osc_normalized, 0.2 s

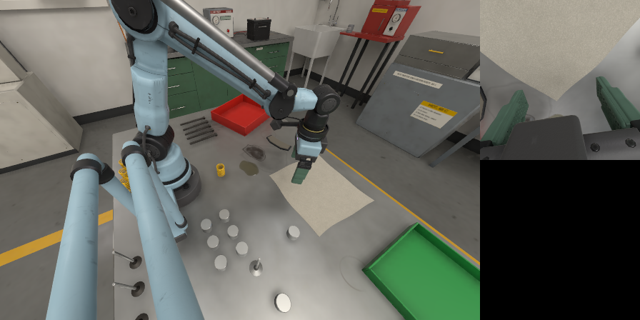R 346 -173 94, 0 0 -100, -66 -75 0, 94. Camera 38 -370 466, 33 60 -73, 88 -48 0

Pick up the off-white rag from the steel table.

[0.004, -0.033, -0.237, 0.004, -0.002, -0.077, -1.00]
